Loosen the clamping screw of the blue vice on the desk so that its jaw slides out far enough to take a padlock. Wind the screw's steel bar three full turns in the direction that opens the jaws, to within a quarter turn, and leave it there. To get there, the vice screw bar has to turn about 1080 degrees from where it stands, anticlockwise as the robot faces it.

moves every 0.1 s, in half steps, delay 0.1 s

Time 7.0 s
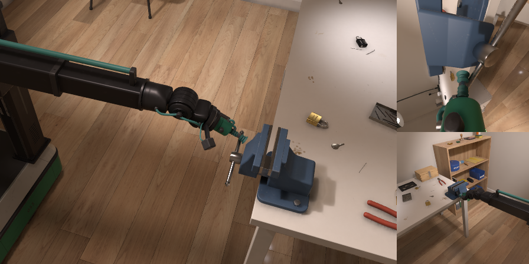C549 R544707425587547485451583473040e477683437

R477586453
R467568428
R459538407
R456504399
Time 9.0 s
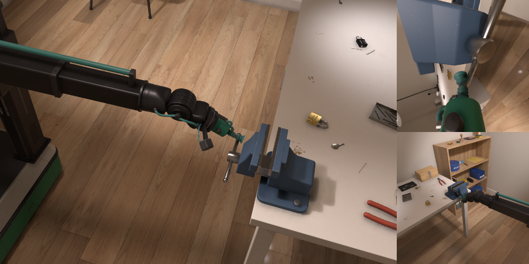C549 R542708426587547485451583473040e476684438

R499500496
R499500496
R497492496
R497480496
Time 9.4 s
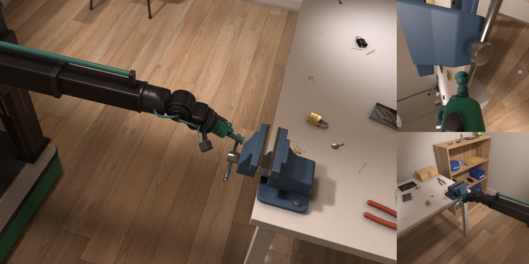C549 R542708425587547484450583473040e475684437

R484466498
R464456500
R438450503
R418446509
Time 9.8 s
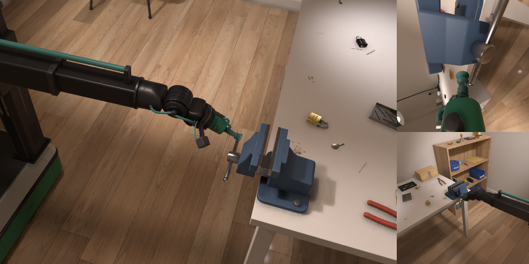C549 R539703424587547485450583473040e472679437

R409446512
R405444515
R415454513
R433464512
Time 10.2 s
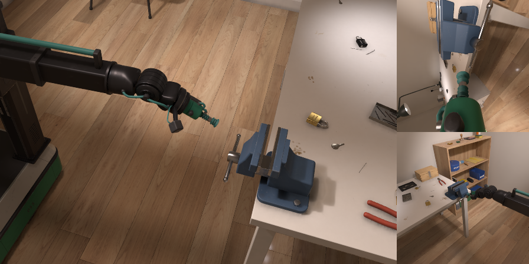C549 R521692427587547485450583473040e454670439

R461478508
R484490502
hold
R500500500
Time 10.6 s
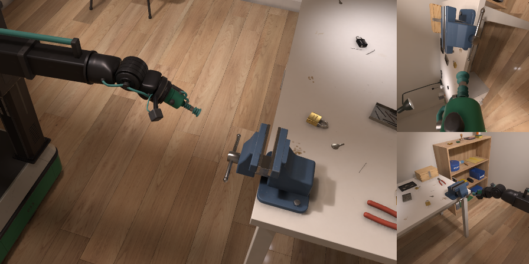C549 R511687428587547485450583473040e445665441

hold
hold
hold
hold
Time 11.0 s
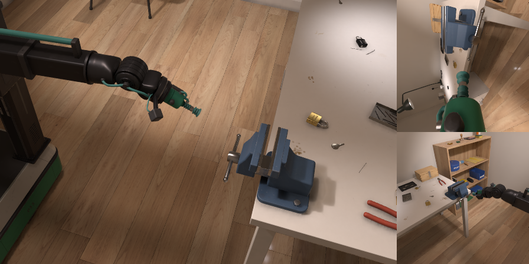C549 R511687429587547485450583473040e445665441

hold
hold
hold
hold
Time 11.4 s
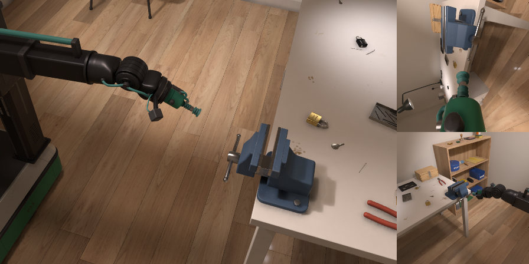C549 R511687429587547485450583473040e445665441

done
